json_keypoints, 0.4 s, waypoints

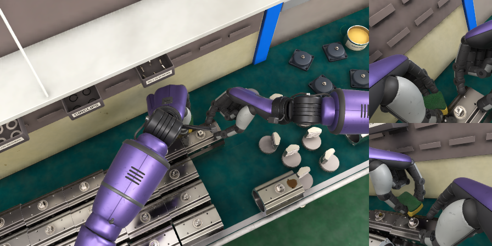R 854 -133 117, 5 71 -70, 100 -7 -1, 19, tips 28 50 217, 27 115 219, 11 77 116, -18 73 103, -38 71 94. L 930 -47 133, -3 -12 -99, -91 41 -2, 44, tips 26 -43 218, 42 -113 220, 11 -114 220, -17 -71 113, -37 -69 102. Camera 420 196 1322, 38 -18 -91, -50 -87 -3
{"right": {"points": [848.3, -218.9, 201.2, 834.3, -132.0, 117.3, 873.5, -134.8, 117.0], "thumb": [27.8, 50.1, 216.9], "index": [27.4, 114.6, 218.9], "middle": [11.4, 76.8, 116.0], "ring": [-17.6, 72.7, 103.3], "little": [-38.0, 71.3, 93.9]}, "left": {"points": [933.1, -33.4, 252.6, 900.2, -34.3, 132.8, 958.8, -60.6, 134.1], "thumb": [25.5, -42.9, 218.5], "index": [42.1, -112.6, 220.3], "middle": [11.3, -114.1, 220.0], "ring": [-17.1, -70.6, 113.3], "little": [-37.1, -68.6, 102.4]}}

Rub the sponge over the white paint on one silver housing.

{"right": {"points": [848.0, -217.9, 193.7, 833.5, -131.7, 109.5, 870.3, -134.3, 108.6], "thumb": [26.9, 51.1, 216.7], "index": [26.9, 112.9, 217.9], "middle": [11.3, 76.9, 116.0], "ring": [-18.0, 72.8, 103.1], "little": [-36.9, 70.6, 94.6]}, "left": {"points": [932.4, -34.0, 245.3, 907.1, -38.6, 125.6, 951.4, -58.6, 126.9], "thumb": [26.0, -49.6, 217.4], "index": [40.8, -109.5, 219.5], "middle": [11.2, -110.6, 218.9], "ring": [-17.1, -70.6, 113.4], "little": [-36.5, -68.6, 102.4]}}
